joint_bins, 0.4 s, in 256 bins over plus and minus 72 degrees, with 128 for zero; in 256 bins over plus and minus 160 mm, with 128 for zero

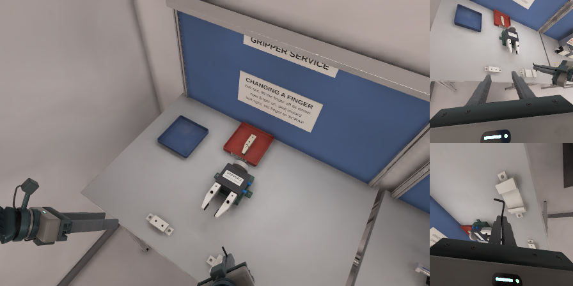R joints 63 37 -85 132 -149 95 -128, 559 -125 87, 58 3 -81, -51 80 -33, 4. L joints 40 59 -36 130 74 -66 -131, 558 207 205, 43 -56 -71, -25 -83 50, 60. Torso joints 780. Base. Camera 378 -134 906, 57 14 -81, 22 -97 -1

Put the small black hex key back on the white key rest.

148 116 98 123 142 130 110 0 128 128 128 128 128 128 128 119 128 128 128 128
